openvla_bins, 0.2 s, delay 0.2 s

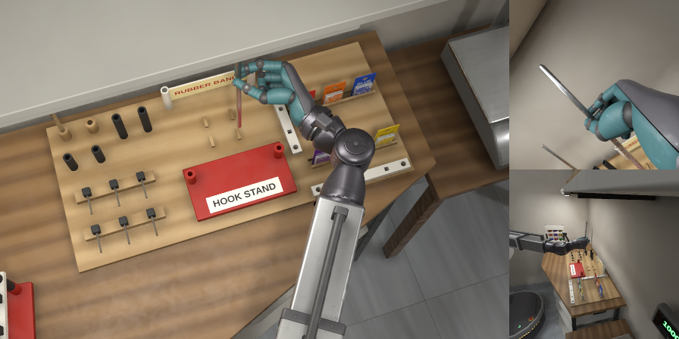R -24 -155 1131, -99 -9 7, 11 -94 31, 5, tips 17 43 122, 22 64 122, 5 62 122, -9 31 78, -19 32 71. Camera 1324, 1 -37 -93

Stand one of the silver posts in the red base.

149 140 144 128 128 128 0 128 128 128 128 128 128 128 128 128 128 128 128 128 128 128
